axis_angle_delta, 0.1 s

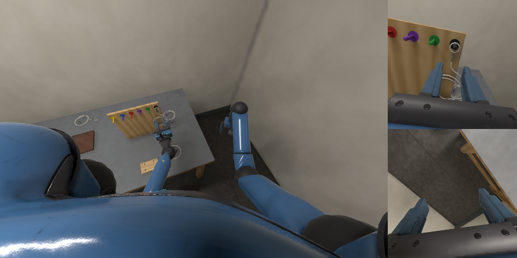R 555 -120 182, 0 0 -100, 0 100 0, 94. L 512 316 238, 85 52 0, 52 -85 0, 35. Base. Camera 98 14 894, 52 11 -85, 20 -98 0

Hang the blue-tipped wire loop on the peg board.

right position: 0.0 0.0 0.0
left position: -3.3 -1.9 -0.1; rotation: 0.56 -0.83 0.03 0.1
base: 0.0 0.0 0.0
